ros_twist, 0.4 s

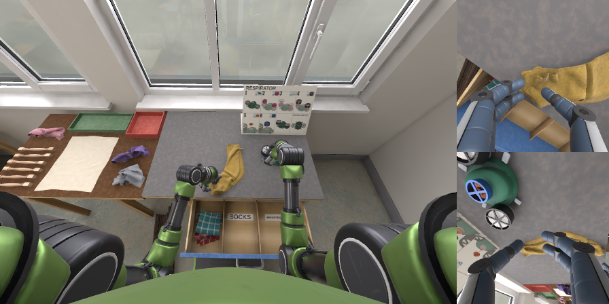R 529 -194 892, 25 27 -93, -92 37 -14, 29, tips 0 -24 145, 12 22 147, -12 23 147. L 408 85 814, 2 -3 -100, 58 -81 3, 26, tips 0 22 145, 12 -21 146, -12 -21 147. Base. Head 0 57. Camera 101 0 1601, 54 0 -84, 0 -100 0

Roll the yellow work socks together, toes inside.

right_twist: {linear: {x: 0.000, y: 0.000, z: 0.000}, angular: {x: 0.00, y: 0.00, z: 0.00}}
right_gripper: {position: 0.030}
right_thumb: {thumb_x: 0.000, thumb_y: 0.000, thumb_z: 0.000}
right_index: {index_x: 0.000, index_y: 0.000, index_z: 0.000}
right_middle: {middle_x: 0.000, middle_y: 0.000, middle_z: 0.000}
left_twist: {linear: {x: 0.003, y: -0.003, z: 0.000}, angular: {x: 0.00, y: 0.00, z: 0.00}}
left_gripper: {position: 0.029}
left_thumb: {thumb_x: 0.000, thumb_y: 0.009, thumb_z: 0.000}
left_index: {index_x: 0.000, index_y: -0.008, index_z: 0.001}
left_middle: {middle_x: 0.000, middle_y: -0.007, middle_z: -0.001}
cmd_vel: {linear: {x: 0.000, y: 0.000}, angular: {z: 0.000}}
head: {pan: 0.00, tilt: 0.00}
